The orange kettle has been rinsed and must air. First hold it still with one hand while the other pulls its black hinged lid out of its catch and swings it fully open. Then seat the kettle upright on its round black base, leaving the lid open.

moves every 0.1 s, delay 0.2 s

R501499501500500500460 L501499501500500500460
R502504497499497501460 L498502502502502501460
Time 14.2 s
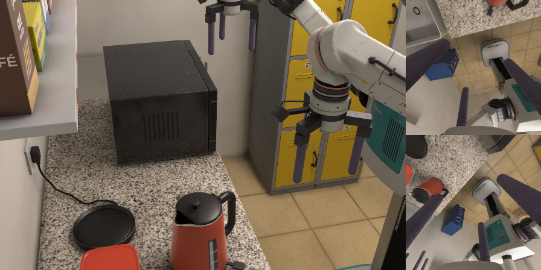C533 R518626555500600500477500597116e571607625 L557638433500600500477500597116e642614400

R503510490497491502460 L492506504505504503460
R503515485495487503460 L487510505508506504460
R504518482495485504472 L483512505510507505468
R505519481495484505500 L482512504511507506500
R506518480494484505500 L482512504511507506500
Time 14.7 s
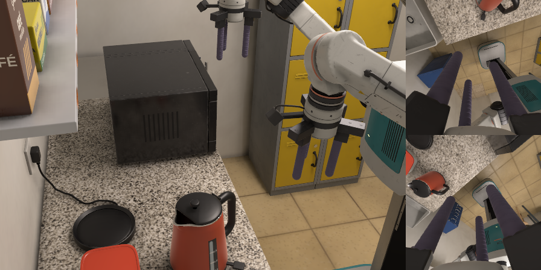C533 R519631550497600495463503593065e568611627 L553642434496600509485490598056e640618397

R506518481494484505500 L483512505511508507500
R506518481495483506500 L482512505510508507500
R506518481495484506500 L481511504510507507500
R506518481495484507500 L481512503510507508500
R506518481495484507500 L481512503510507509500
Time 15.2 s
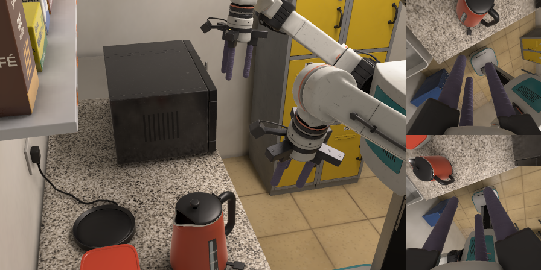C533 R521642538489598484436506576058e562623630 L542649436488595530501470595044e636629393

R507517480496484507500 L481511504510507509500
R507517480496485508500 L481511504510507509500
R506518480496485508500 L481511503510507509500
R506518481497484508500 L482511503509506509500
R506518481497485509500 L482511505509506509500
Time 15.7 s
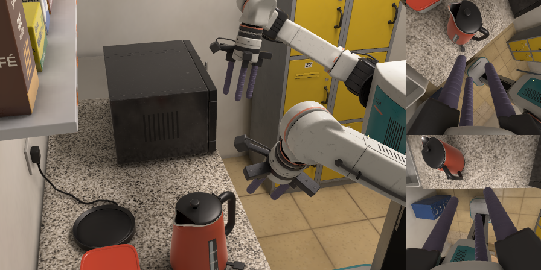C533 R524652527482594472416500554058e557632631 L531656438480584549520454587044e634638390

R505518481497485509500 L482511505509506510500
R505518482497485509500 L482511505509505510500
R505518482497485510500 L483511505509505510500
R504518482497486510500 L483510505509505511500
R503518482498486510500 L483510506509505511500
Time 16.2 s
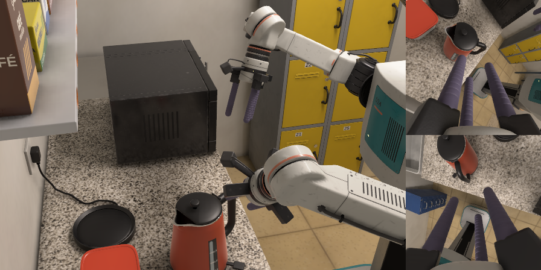C533 R526663515476589462405486527058e554640630 L520663440473570566538445574044e631646388

R503519482498486511500 L484510507509505511500
R503519483498486512500 L484510508509504511500
R503519484498486511500 L485509509509503511500
R501519483498487511500 L486509510508503511500
R500520484499487512500 L486509511508503512500
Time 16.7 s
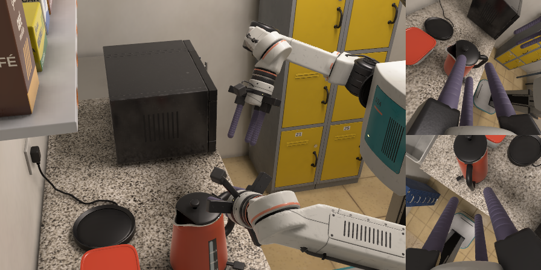C533 R527673505470582452406466502058e552647630 L510669443467552579556443560044e628655388

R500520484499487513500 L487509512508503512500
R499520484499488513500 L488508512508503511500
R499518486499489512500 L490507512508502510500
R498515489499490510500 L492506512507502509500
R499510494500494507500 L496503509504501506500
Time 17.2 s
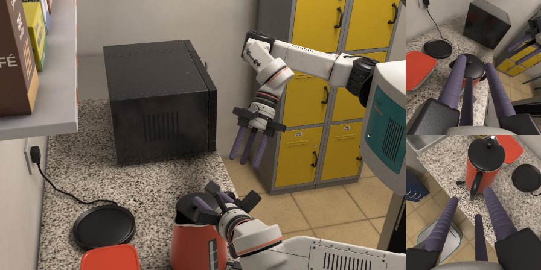C533 R526685495464574443419445480058e550655628 L502674448464532588571448548044e624664389

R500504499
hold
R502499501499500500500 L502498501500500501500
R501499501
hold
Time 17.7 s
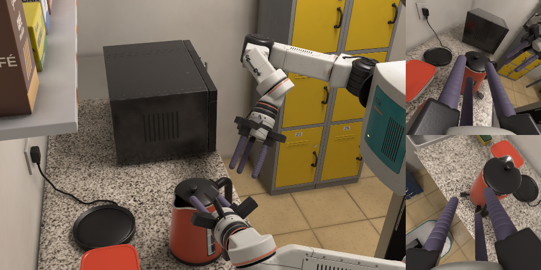C533 R526689492463571440425439474058e549658627 L501676451463525589575451545044e623669389

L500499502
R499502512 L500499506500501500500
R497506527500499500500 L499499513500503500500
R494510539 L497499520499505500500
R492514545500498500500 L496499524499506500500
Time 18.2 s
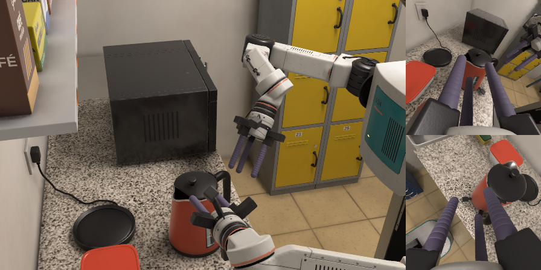C533 R525690495463571440425439474058e550659629 L500676452464524590576452543044e622669390

R490523532 L495499524499507500500
R489534509 L495500525499507499500
R488542491 L495501522500507499500
R488543482e490525484 L496501520500506500500
R489538480e489523480 L497500518500505500500e482503512
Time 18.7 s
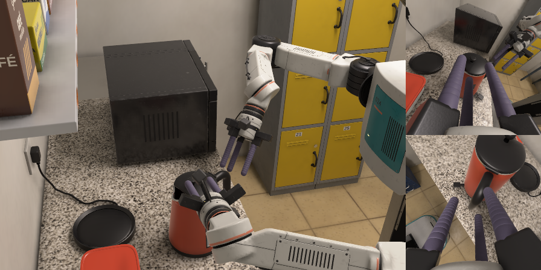C533 R520703509464571439425439473058e558666645 L497676465476526593580452534044e612668395

R491531481 L499499517500505500500e482503513
R492523484 L500499512e488501509
R494516487 Le493501505
R497508492
R500502497
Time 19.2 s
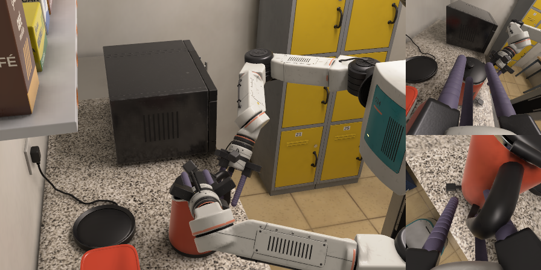C533 R513722499464571439425439473058e553676635 L495677472483526595583451528044e604668401

L501499501
R500499500
L501499501499501500500
hold
R500499500500500501460 L501500504
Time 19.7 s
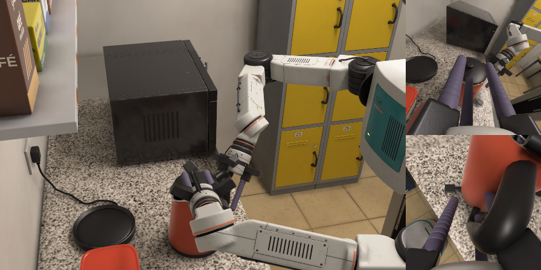C533 R513723498464571439425439473058e552677633 L496677472483526595583451528044e604669401

R500499500500500501460 L498508514
R500499500500500500460 L496516525
R501499500500499500460 L495520532
R501499501500499500490 L495519532
R501499500500500501490 L496514526
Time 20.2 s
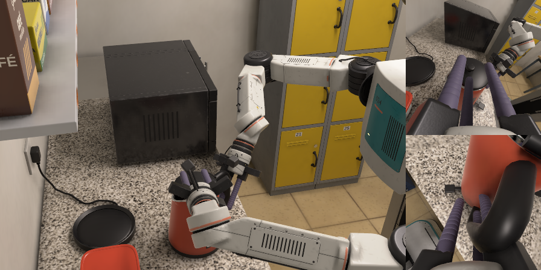C533 R513723498464571439425439473036e552677633 L494682480484526595583451527044e602670403

R501499500500500501490 L498508518
L501503510
hold
hold
hold
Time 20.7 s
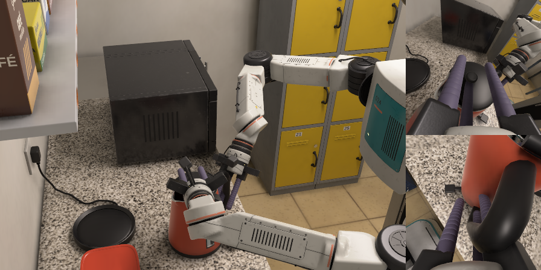C533 R513723498465571439425440473035e552676633 L492688490484526595583451527044e599673406

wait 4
R502498500 L502498500
hold
L502498501
hold
hold
L502498500500500501460
L502499500500500501460
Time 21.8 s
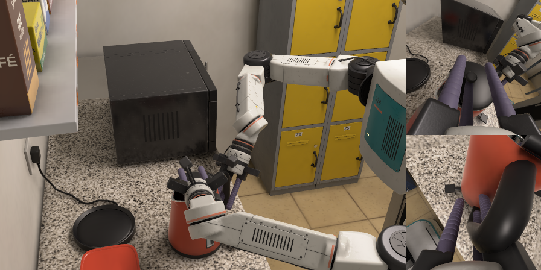C533 R513723498465571439425440473035e552676633 L492687490484526595583451527044e599673406

L502499501500500500460
hold
L502498501500500500471
hold
hold
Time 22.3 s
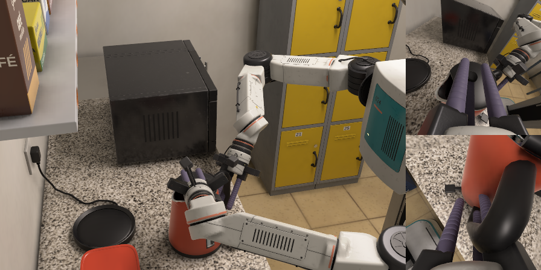C533 R513723498465571439425440473035e552676633 L493688490484526595584452528028e599673406

L502496502499500501500
L503494503496500504500
L505491504492500507500
L506489505489500509500
L507489506488500510500
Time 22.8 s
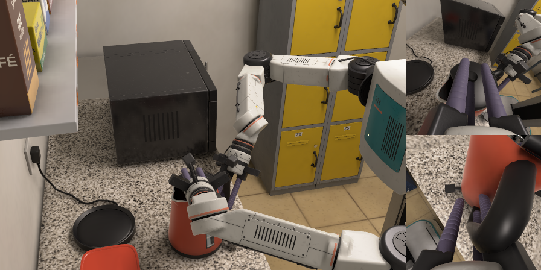C533 R513723497465571439425440473035e552676633 L493687490482530594586459530028e600672405

L508489506488500511500
L508489507488500511500
L508490507488500511500
L509490508487500511500
L509491508487500511500
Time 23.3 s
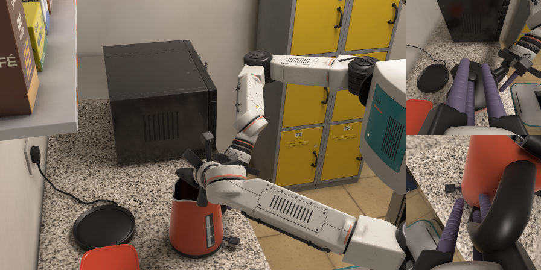C533 R513723498465571438425440473035e553677634 L496682493471546584592490537028e604664401

L510492508487500511500
L510493508487500511500
L510494508488500511500
L510495509488500511500
L510495509487500511500
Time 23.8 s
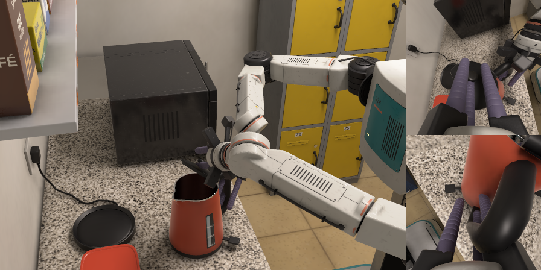C533 R513723498465571438425439473035e553677634 L500679497457556571590524535028e609655398

L511496510487499511500
L511497510487499511500e502485502
L511499509487499511500e500488503
L510500509487499511500
L510500509488499511500
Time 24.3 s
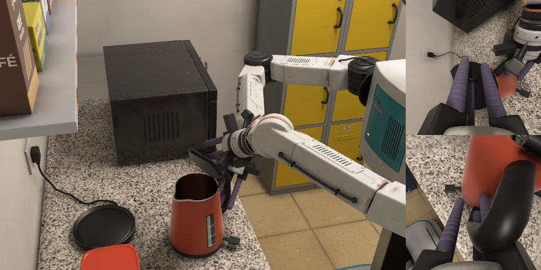C533 R513723498465570438425439473035e553677634 L504678501442559556580554525028e612646398

L509501508489499509500
L508501507491499507500
L506501505495500504500
hold
hold
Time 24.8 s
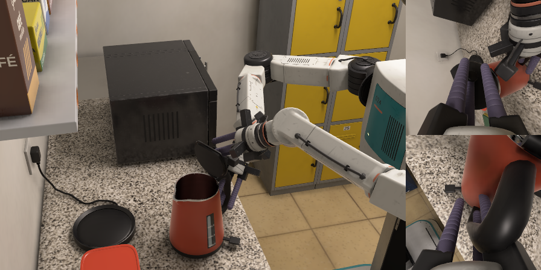C533 R513723498465570438426439473035e553677634 L508678505430556544566574511028e613640399

L502499502501499498510
R500498500501501501500
hold
hold
L501501499500499499500
R500498501 L506497497
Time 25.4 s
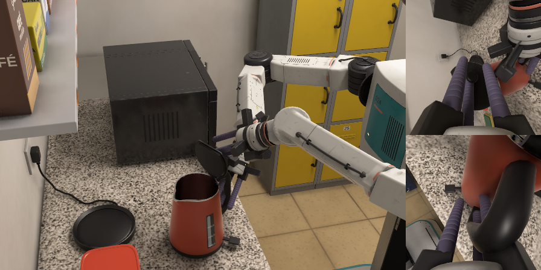C533 R513723498465571439425439473035e552677633 L508678505430556544567574511039e613639399

L516490494
L525483488
L532481482
R501494500 L535481477
R501487500 L535484474
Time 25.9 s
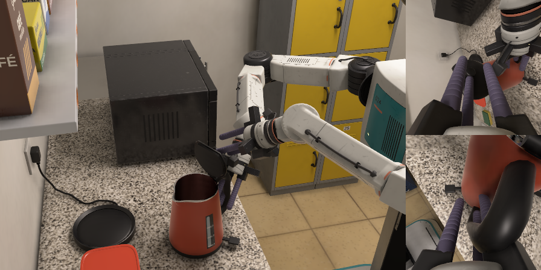C533 R513723498465571439425440473035e552677633 L514674502430557543567573512039e618638396

R501477500499500502500 L531487475
R501470500 L526489479
R500466501497500503500 L518493487
R500460501496500503500 L508497496
R500463502
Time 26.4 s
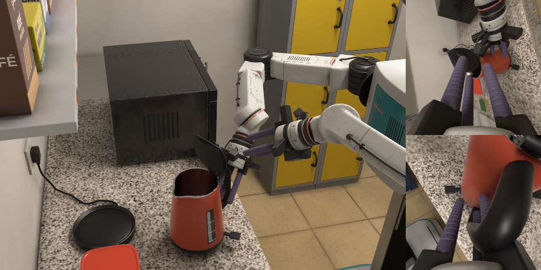C533 R513716497465572440425440472035e552673633 L531667489430557543567574512039e639641387

R500469502497500503500
R500479501
L502499500
hold
hold
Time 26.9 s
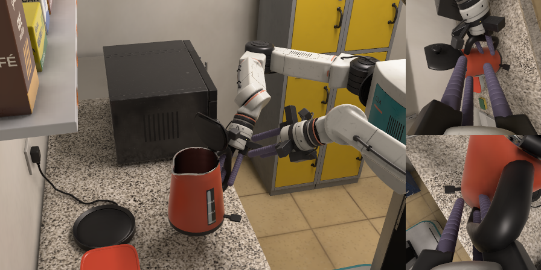C533 R513701498464569437426438474035e552667634 L532666488430557543567573512039e641642386

R501496501
R501496501498500503500
hold
R502496501 L502498502
hold
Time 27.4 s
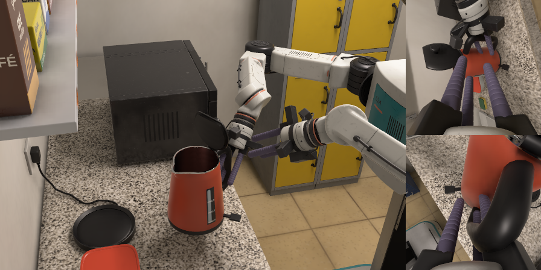C533 R513701497464569437426437474035e552667634 L533666488430557543567573512039e641642386

hold
R501496501498500503500
R501493501 L501497501
R501487502e500492499 L501490501e498491501
R501478501e499484499 L502481501e498483501
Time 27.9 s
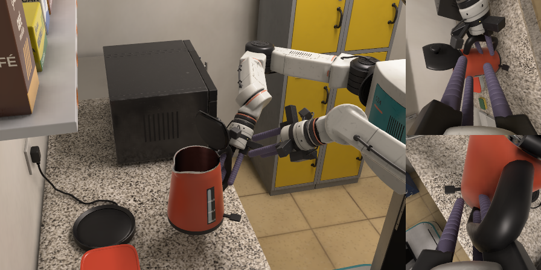C533 R513701497463568437427437475035e552667634 L533666488430557543567573512039e641642386

R502472501e499480498 L502475501e498479501
R502476501e499483499 L502478501e497481501
R501479501e500484499 L502481501e497482500
R501477502e500482499 L502480501e498480500
R501475502e500480499 L501478501e498479500
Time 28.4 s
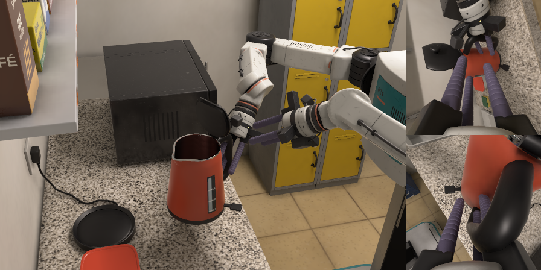C533 R513690497463568437427437474035e552658634 L533656488430557543567573512039e641634387

R502478501e500482499 L502480501e498480500
R502485501e500487499 L502487501e498484500
Re500496499
L501499501
hold
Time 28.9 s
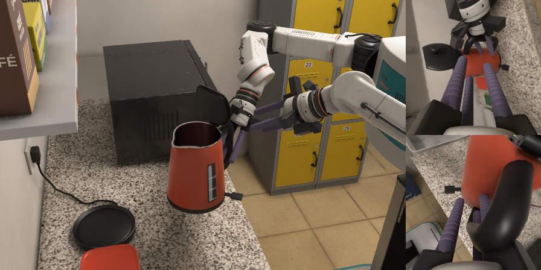C533 R513681497463568437427437475035e552648634 L533647488430557543567573512039e641623386

hold
hold
R490498501499503502500
R477502501499505502500
R465505501498506502500
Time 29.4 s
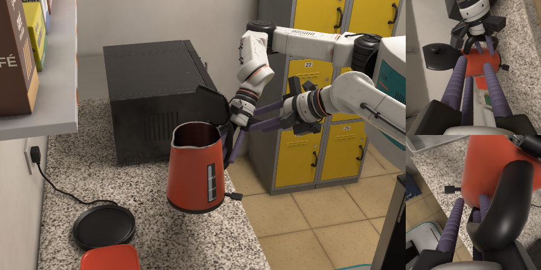C533 R513682497463568437427437475035e552648634 L533647488430557543567573512039e641623386

R458507501498507501500
R453509502499509501500
R451509501499510502500
R449508501499510503500
R449508501499510503500
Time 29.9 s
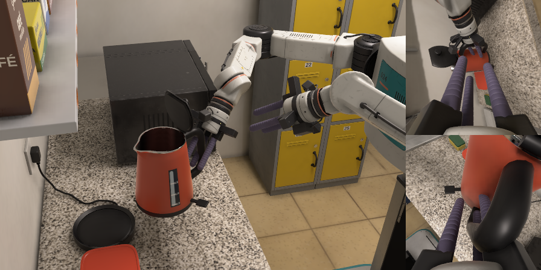C533 R490688497455569443423438486035e549650628 L532647488430557543567573512039e641623386

R449509502499510502500
R450511502499510502500
R453516502499509502500
R459523501499508502500
R470528502499506503500
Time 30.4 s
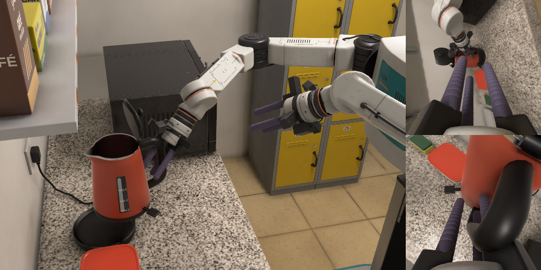C533 R461696497446569452421438500035e545653615 L532647488430557543567573512039e641623386

R482529502499504503500
R493525502
R499517501500501502500
R501507501
hold
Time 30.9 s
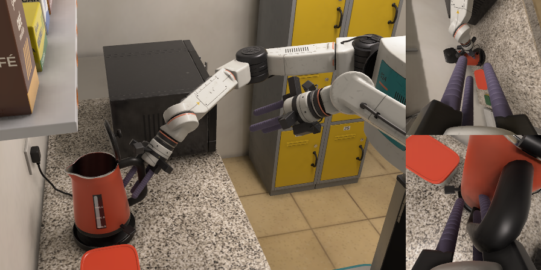C533 R448712498442569456421438507035e544661606 L532647488430557543567573512039e641623386

hold
hold
R502496501500500503500
hold
R502500501
R502504501
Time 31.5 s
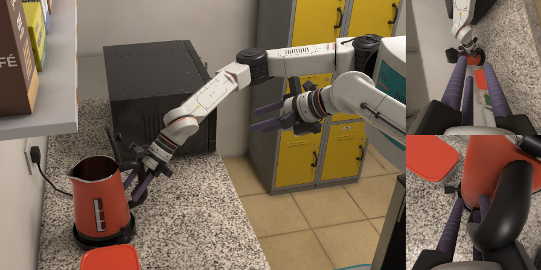C533 R448714498442569457422438506035e544662605 L532647488430557543567573512039e641623386

R502506501
R501505501500501503500
R501503501
R502501501
hold
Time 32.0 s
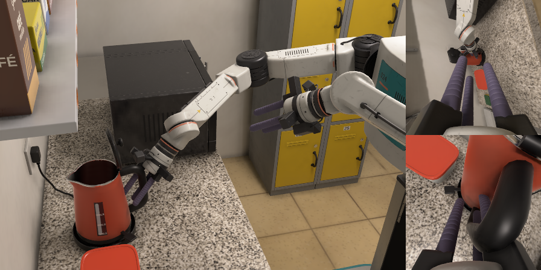C533 R448718498441569458422438507035e544664604 L532647488430557543567573512039e641623386

hold
R501499501500500499520
hold
R502500501500500501500
hold
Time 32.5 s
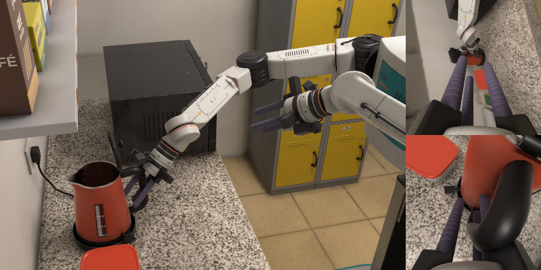C533 R448719497442569458422438507036e544664603 L533647488430557543567573512039e641623386

R505496504
R511488509
R518479514
R524472518
R527467521
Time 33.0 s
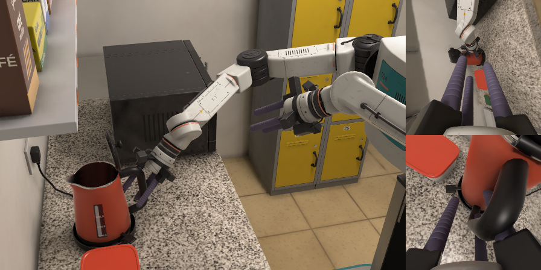C533 R450717499441569458422438507055e544663607 L532647488430557543567573512039e641623386

R529466522
R527469520
R523474516
R515482510
R507492505
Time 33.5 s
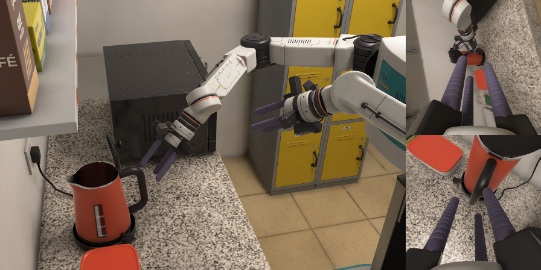C533 R464700509441568458423437507055e548655624 L533647488430557543567573512039e641623386

hold
hold
hold
hold
hold
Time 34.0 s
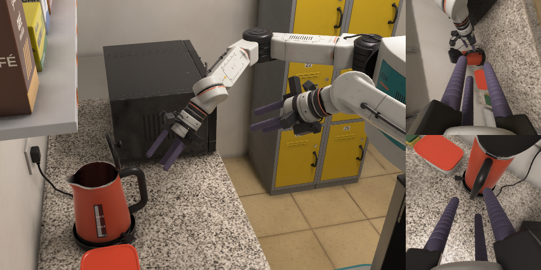C533 R468696512441569458422438507055e549653627 L532647488430557543567573512039e641623386

hold
hold
hold
hold
hold
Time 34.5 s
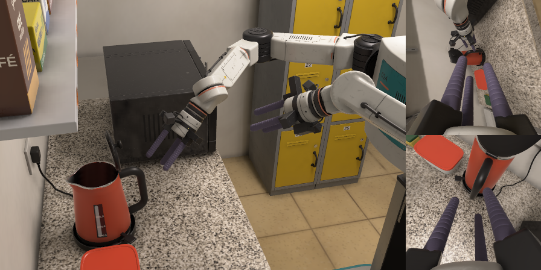C533 R468696512441569458422438507055e549653627 L533647488430557543567573512039e641623386

hold
hold
hold
hold
hold
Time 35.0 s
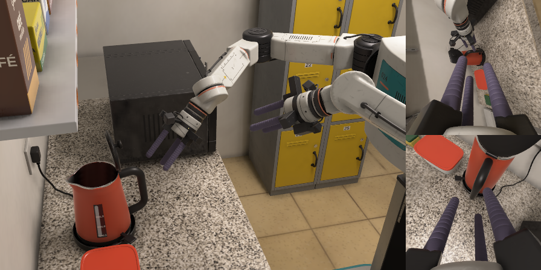C533 R468696512441569458422438507055e549653627 L533647488430557543567573512039e641623386

done
